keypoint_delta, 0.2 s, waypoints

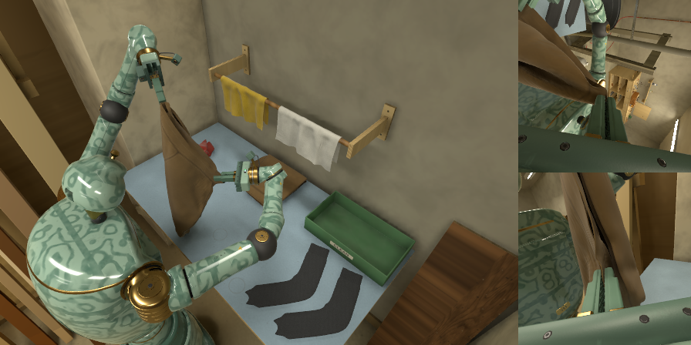R -172 802 789, -100 8 5, 5 0 100, 4. L -297 479 797, 33 53 -79, 19 -85 -49, 3. Base. Camera 1158, -2 70 71, 100 2 0

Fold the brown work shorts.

R500500500500500495500500504 L500500500500495498499503502 B500500500
